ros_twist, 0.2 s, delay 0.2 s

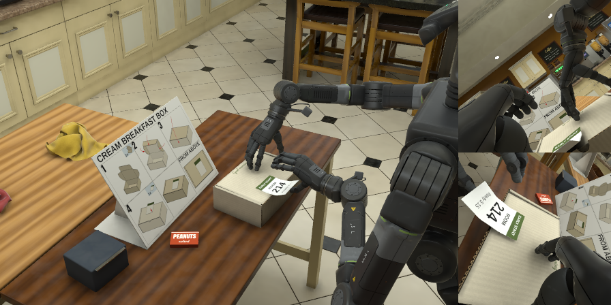R 520 -104 102, -5 -6 -100, 30 95 -7, 96, tips 15 -12 123, 21 106 124, 1 114 124, -13 107 122, -28 103 103. L 408 13 152, 82 -7 -57, -57 9 -82, 77, tips 15 5 122, 21 -87 125, 4 -86 125, -13 -85 122, -27 -89 109. Base. Camera -72 1112 969, 44 -72 -53, -86 -52 -1

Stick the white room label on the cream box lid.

right_twist: {linear: {x: -0.081, y: 0.007, z: -0.002}, angular: {x: 0.01, y: 0.01, z: 0.00}}
right_gripper: {position: 0.096}
right_thumb: {thumb_x: 0.000, thumb_y: 0.000, thumb_z: 0.000}
right_index: {index_x: 0.000, index_y: 0.000, index_z: 0.000}
right_middle: {middle_x: 0.004, middle_y: -0.015, middle_z: 0.001}
right_ring: {ring_x: 0.000, ring_y: 0.000, ring_z: 0.000}
right_little: {little_x: 0.000, little_y: 0.000, little_z: 0.000}
left_twist: {linear: {x: -0.034, y: 0.075, z: 0.030}, angular: {x: -0.06, y: 0.09, z: 0.08}}
left_gripper: {position: 0.084}
left_thumb: {thumb_x: -0.005, thumb_y: -0.015, thumb_z: 0.004}
left_index: {index_x: 0.000, index_y: 0.000, index_z: 0.000}
left_middle: {middle_x: 0.000, middle_y: 0.000, middle_z: 0.000}
left_ring: {ring_x: 0.000, ring_y: 0.000, ring_z: 0.000}
left_little: {little_x: 0.000, little_y: 0.000, little_z: 0.000}
cmd_vel: {linear: {x: 0.000, y: 0.000}, angular: {z: 0.00}}
